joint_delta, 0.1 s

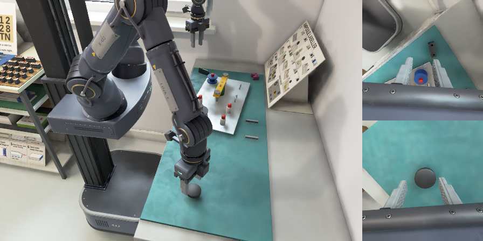R joints -6 40 -43 104 15 35 -10, 419 -382 70, 0 0 -100, 48 88 0, 58. L joints 24 9 1 117 -25 49 -53, 345 367 177, 0 0 -100, 71 70 0, 36. Torso joints 530. Base. Camera 461 -833 714, -12 74 -66, 99 16 0

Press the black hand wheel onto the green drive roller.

R511520515488510489502500 L533438463530522506547500 B500500500
